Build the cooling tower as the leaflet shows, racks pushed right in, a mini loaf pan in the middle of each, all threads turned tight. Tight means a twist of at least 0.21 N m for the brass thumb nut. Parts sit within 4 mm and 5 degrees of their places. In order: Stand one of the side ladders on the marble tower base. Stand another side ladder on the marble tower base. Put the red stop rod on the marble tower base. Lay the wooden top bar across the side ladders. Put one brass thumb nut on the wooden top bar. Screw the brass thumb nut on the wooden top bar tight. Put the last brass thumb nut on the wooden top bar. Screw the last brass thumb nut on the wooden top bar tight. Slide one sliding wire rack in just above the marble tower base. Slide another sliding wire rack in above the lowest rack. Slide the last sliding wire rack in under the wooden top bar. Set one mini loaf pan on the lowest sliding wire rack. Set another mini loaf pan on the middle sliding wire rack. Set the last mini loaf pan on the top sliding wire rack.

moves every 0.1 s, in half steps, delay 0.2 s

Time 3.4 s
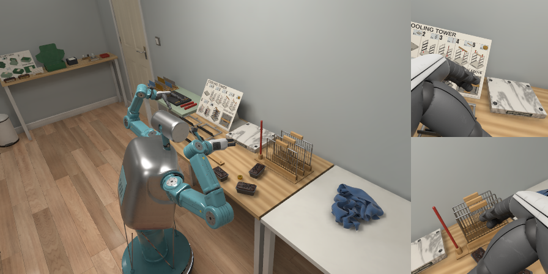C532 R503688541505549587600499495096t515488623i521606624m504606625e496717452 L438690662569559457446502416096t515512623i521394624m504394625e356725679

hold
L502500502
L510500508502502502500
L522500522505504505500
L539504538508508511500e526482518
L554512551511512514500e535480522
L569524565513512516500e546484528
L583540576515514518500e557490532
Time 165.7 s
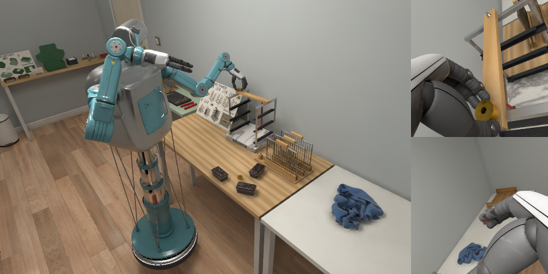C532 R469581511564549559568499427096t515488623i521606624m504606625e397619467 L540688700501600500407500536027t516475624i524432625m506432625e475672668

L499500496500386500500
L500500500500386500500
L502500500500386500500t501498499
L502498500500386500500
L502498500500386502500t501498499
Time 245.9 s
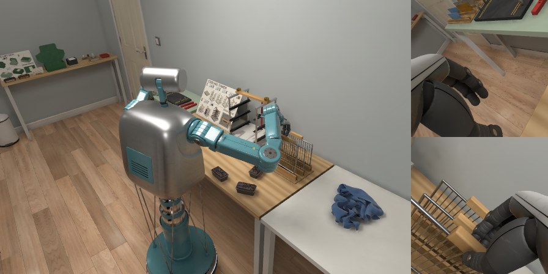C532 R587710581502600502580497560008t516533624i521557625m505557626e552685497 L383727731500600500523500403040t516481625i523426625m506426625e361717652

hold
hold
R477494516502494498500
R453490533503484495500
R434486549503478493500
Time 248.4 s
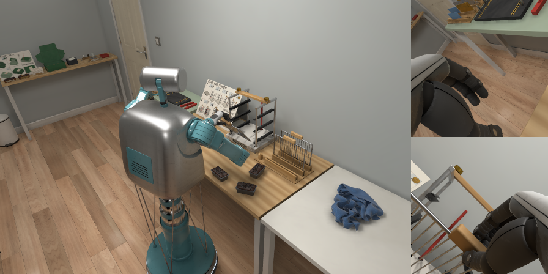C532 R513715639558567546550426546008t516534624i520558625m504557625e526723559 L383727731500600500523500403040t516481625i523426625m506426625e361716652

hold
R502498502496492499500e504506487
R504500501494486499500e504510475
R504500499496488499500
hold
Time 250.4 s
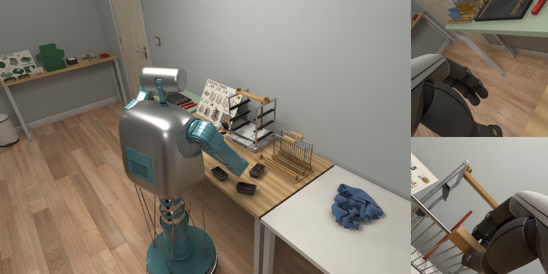C532 R512731637562558553537419544008t516532625i521556625m503556624e523730547 L383727731500600500523500403040t516481625i523426625m506426625e361716652

R481564483505500493500e477514486
R486562488503500493500e480512489
R490560492503500495500e480512493
R493554495i500492498m500496499e483510497
R495548497
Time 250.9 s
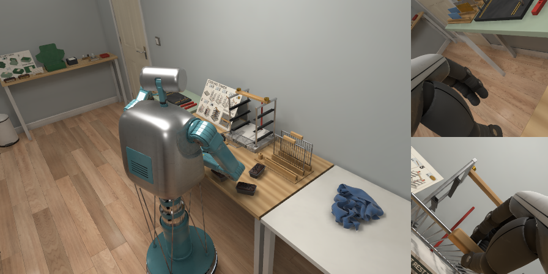C532 R507747633566550556531414539009t515531625i520555624m504554623e518734543 L383727731500600500523500403040t516481625i523426625m506426625e361716652

R498530498
hold
hold
hold
R510506512498502502500
R523508524500504500500
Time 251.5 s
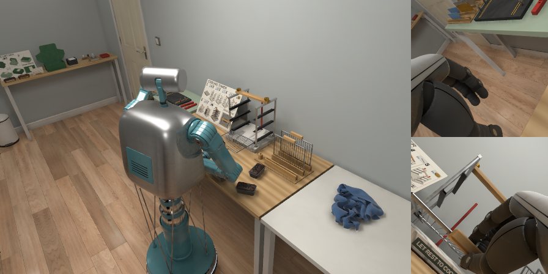C532 R506755632567548557530413538011t515529625i521556625m504555624e515736543 L383727731500600500523500403040t516481625i523426625m506426625e361716652

R528508531500504500500
R532508531
R539506536t499524492m501497499
R549502544
R555502547e516482530
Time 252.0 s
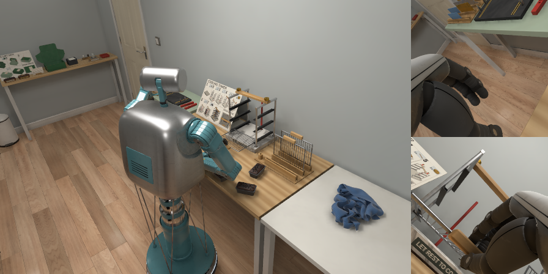C532 R511756638569546556530411536011t515529625i521556625m504555624e514735547 L383727731500600500523500403040t516481625i523426625m506426625e361716652

R555502547e516482532
R555502547e512484530
R555502547498500502500e507486529
R555502545e506484531
R551502544e506484531
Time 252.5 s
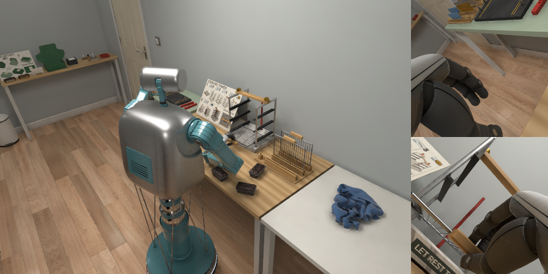C532 R525757649569546556530412536011t515530625i521557625m505555624e518731553 L383727731500600500523500403040t516481625i523426625m506426625e361716652

R541502535e505486526
R529502525e503490518
R522502518e501494514
R519502515e502496512
R512502510e503498508
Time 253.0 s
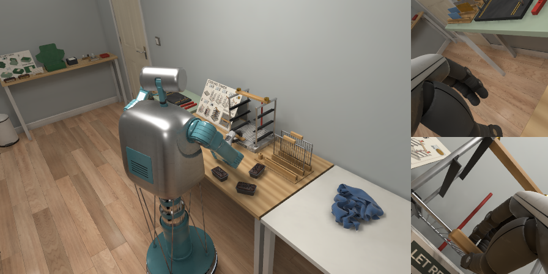C532 R537757659569545556530411535011t515530625i521557625m505556624e519727560 L383727731500600500523500403040t516481625i523426625m506426625e361716652

hold
hold
R502502500500500500500t500518494i500493497m500498499
Rt500506498i500497499m500499500
Rt500499500i500501500m500501500
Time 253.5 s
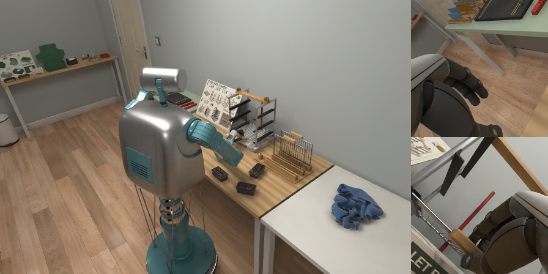C532 R539757661569545556530411535011t515530625i521557625m505556624e519727562 L383727731500600500523500403040t516481625i523426625m506426625e361716652

Rt500498500i500501500m500501500
R500502502t500498500i500502500m500502500
R500502502t500498500i500502500m500502500
Rt500496500i500507500m500507501
Ri500510500m500511501
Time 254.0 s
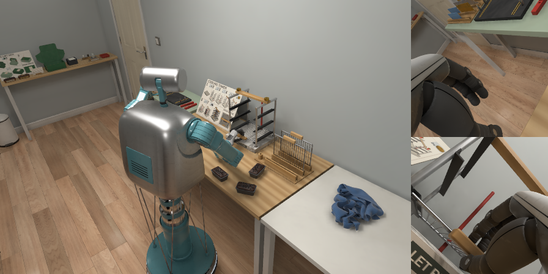C532 R540757661569545556530411535016t515527625i521560625m504558624e518727562 L383727731500600500523500403040t516481625i523426625m506426625e361716652

Rt500498499m500510501
Rt500500499i500504500m500505501
Ri499500500
Rt500501500i500499500
Ri500499500
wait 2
R483500485
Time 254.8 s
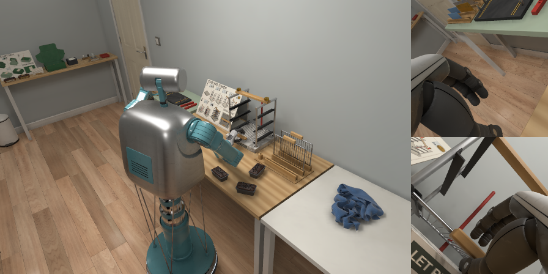C532 R540757661569546556530411535028t515525624i521568625m504569625e518727562 L383727731500600500523500403040t516481625i523426625m506426625e361716652

R464498468
R449486456
R446472451498502500500t500499500i500501500m500501500
R464460450491508506500e516506465
R491452449484516513500t500498500i500502500m500502500e523498469
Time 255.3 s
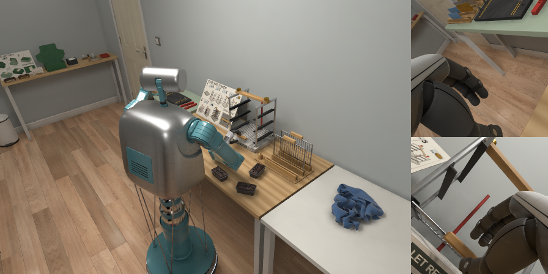C532 R531755654569546556530411535028t515525624i521568625m504569625e519729557 L383727731500600500523500403040t516481625i523426625m506426625e361716652

R527444446479520520500e535490469
R555442445476520525500t500498500i500502500e546484465
R573442444476516525500i500501500e552476464
R577444445478514526500e554470462
R577446445480510526500e554464460
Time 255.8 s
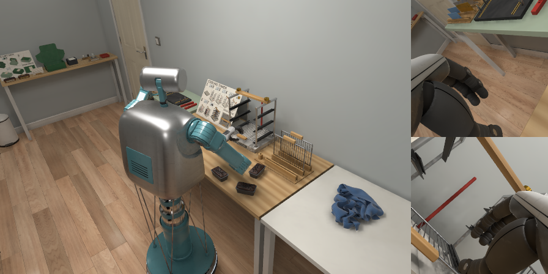C532 R536742639567565537549425544033t515523624i521571625m504571625e527728548 L383727731500600500523500403040t516481625i523426625m506426625e361716652

R579448445482508526500e555458457
R581452443484506525500e555454453
R581454444484504525500e552450450
R581454443487502527500e547446447
R581456443487500527500e543442443
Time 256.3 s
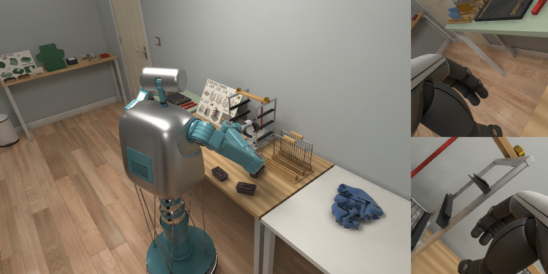C532 R556729624551584520568447551033t515522624i521571625m504571625e541718536 L383727731500600500523500403040t516481625i523426625m506426625e361716652

R583458440487500527500e538438440
R583460440489498528500
R583462440489498528500
R585464440491496528500
R584468438491496530500
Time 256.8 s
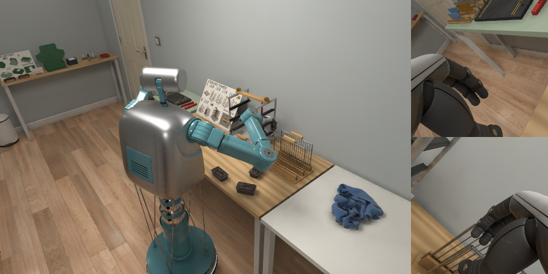C532 R577718607528596509578472556033t515522624i521571625m504571625e552702521 L383727731500600500523500403040t516481625i523426625m506426625e361716652

R582474438493496528500
R568488449494498521500
R550502462493498516500
R527504481496500509500
hold
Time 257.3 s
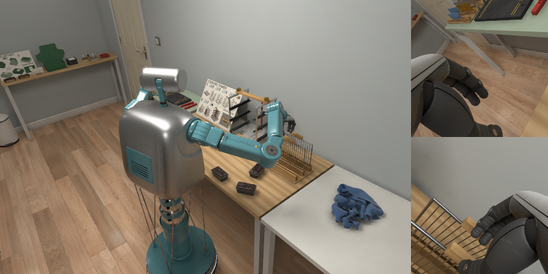C532 R595712593506600503580493559033t515522624i521571625m504571625e555690510 L383727731500600500523500403040t516481625i523426625m506426625e361716652

hold
hold
hold
hold
R500502500
hold
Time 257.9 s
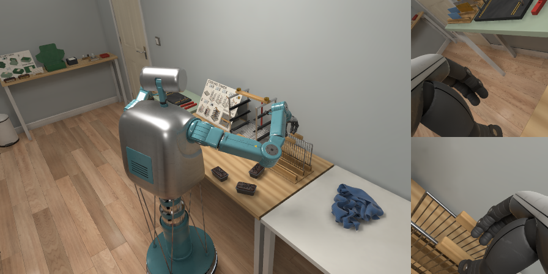C532 R599713591502600501580497560033t515522624i521571625m504571625e555689510 L383727731500600500523500403040t516481625i523426625m506426625e361716652

hold
hold
R502518500
R502538500
R502546500
R502542502500498500500
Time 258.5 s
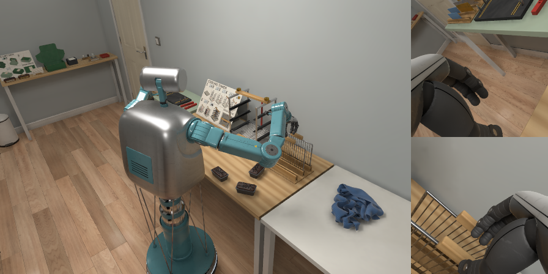C532 R599714591502600501580497560033t515522624i521571625m504571625e555690510 L383727731500600500523500403040t516481625i523426625m506426625e361716652

R500526502
hold
hold
Rt500503500i500498500m500497500
Rt500505500i500496500m500495500
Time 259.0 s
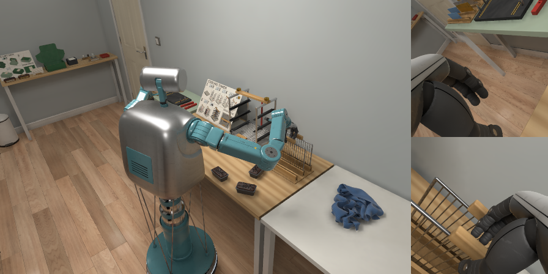C532 R599722591502600501580497560033t515522624i521571625m504571625e554692509 L383727731500600500523500403040t516481625i523426625m506426625e361716652

Rt500505500i500496500m500495500
Rt500504500i500496500m500495500
Rt500504500i500496500m500495500
Rt500504500i500496500m500495500
Rt500504500i500495500m500495500
Rt500504500i500495500m500495500
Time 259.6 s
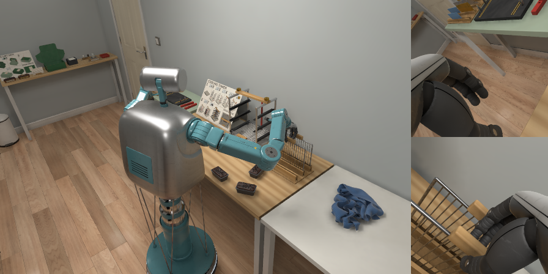C532 R599722591502600501580497560022t515528624i521566625m504565625e554692509 L383727731500600500523500403040t516481625i523426625m506426625e361716652

Rt500504500i500495500m500495500
Rt499502500i500495500m500497500
Rt499499500i500495500m500500499
Rt500502499i500499500m500498499
Rt501511497i499496498m500496498
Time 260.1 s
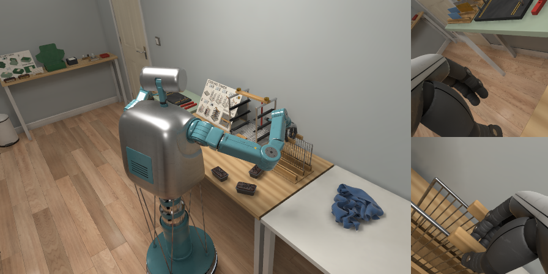C532 R599722591502600501580497560011t515532625i521559626m504558626e554692509 L383727731500600500523500403040t516481625i523426625m506426625e361716652

Rt502519494i499492496m500493497
R500498500t502522493i499489495m500492497
R500482500t502520493
R500462500
R500448500
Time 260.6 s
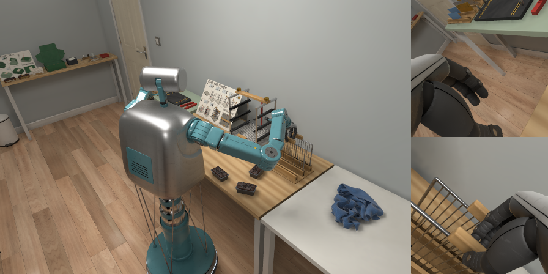C532 R599722591502600501580497560009t515533624i521557625m504558625e554692509 L383727731500600500523500403040t516481625i523426625m506426625e361716652

R500444500
R500450500
R500458500
R500476500
hold
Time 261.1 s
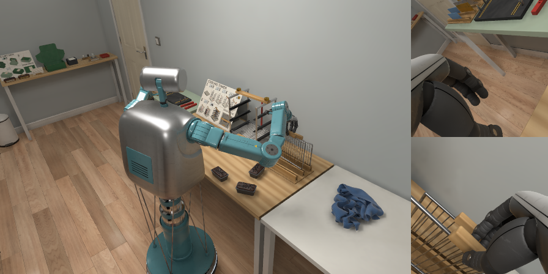C532 R599711591502600501580497560008t516534624i521558625m504557626e556689511 L383727731500600500523500403040t516481625i523426625m506426625e361716652

hold
R477494496
R450488493
R427484489498496500500e496484468
R415484489498494500500
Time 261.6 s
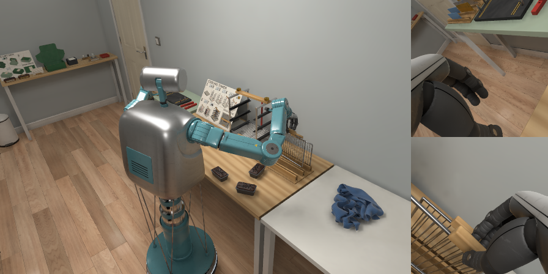C532 R599708591502600501580497560008t516534624i521558625m504557626e556688511 L383727731500600500523500403040t516481625i523426625m506426625e361716652

R407484491498492500500
R405482491498492502500
R407482491500492502500t500519493m501492496
R411484490500492502500
R427486491500494502500
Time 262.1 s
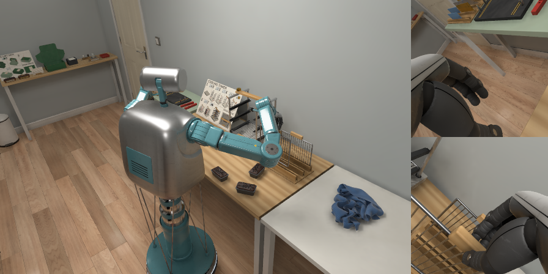C532 R575704588502600500577498564008t516534624i521558625m504557626e555685505 L383727731500600500523500403040t516481625i523426625m506426625e361716652

R448490491
R471494495500498500500
hold
hold
hold
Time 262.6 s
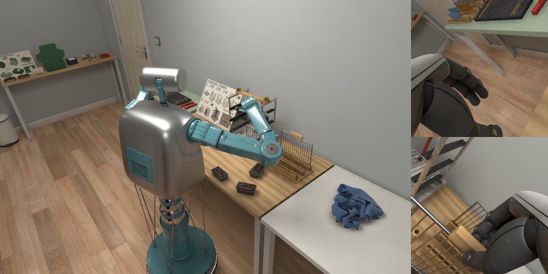C532 R559701586502600501574497567008t516534624i521558625m505557626e555684504 L383727731500600500523500403040t516481625i523426625m506426625e361716652

hold
hold
R500496500
hold
hold
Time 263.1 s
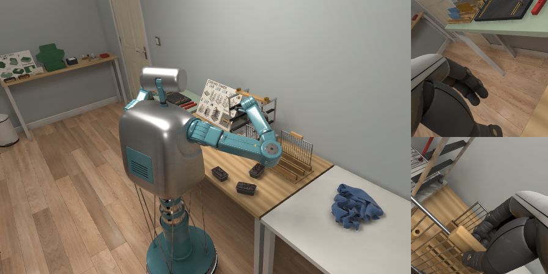C532 R559701586502600501574498568008t516534624i521558625m505557626e555684504 L383727731500600500523500403040t516481625i523426625m506426625e361716652

hold
B498499503
Rm500491495 B493495513
R498498498 B487489528
B480483542
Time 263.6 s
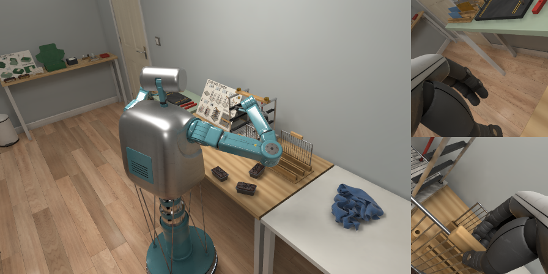C532 R558701586502600501573498568008t516534624i521558625m505557626e555684504 L382727730500600500524500403040t516481625i523426625m506426625e360716651

B475479554
B471475563
B468473569
B467472571
B467472571
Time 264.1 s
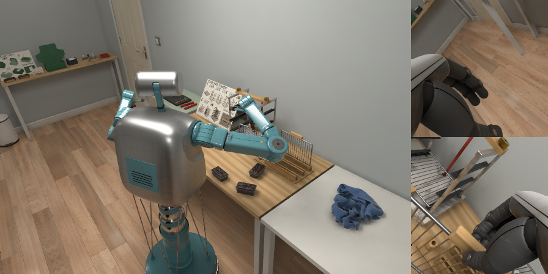C532 R552701593502600501561498579008t516534624i521558625m504557625e563684512 L354727706500600500539500408040t516481625i523426625m506426625e346716624

B469473567
B472476560
B476480551
B482485539
B489490525
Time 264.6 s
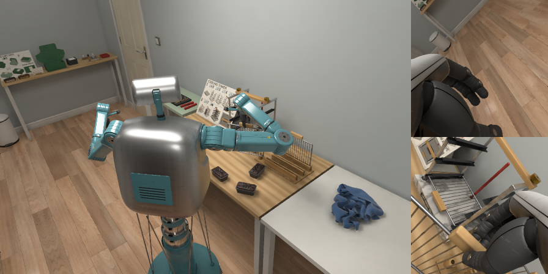C532 R540701601502600502538498592008t516534624i521558625m504557625e571684525 L319727659500600500562500421040t516481625i523426625m506426625e332716577

B495496511
hold
hold
hold
hold
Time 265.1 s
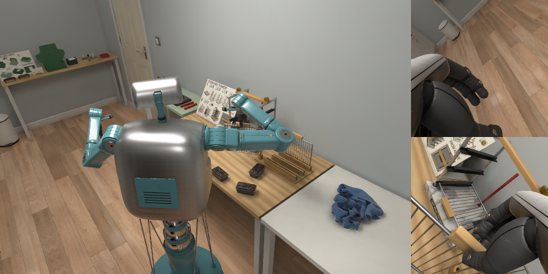C532 R536701603501600502530498595008t516534624i521558625m504557625e573684530 L311727642500600500568500427040t516481625i523426625m506426625e331716562

R493500518513490502500
R484502535527478501500
R480506546535470502500
R475508551539468503500
R467512555541468503500
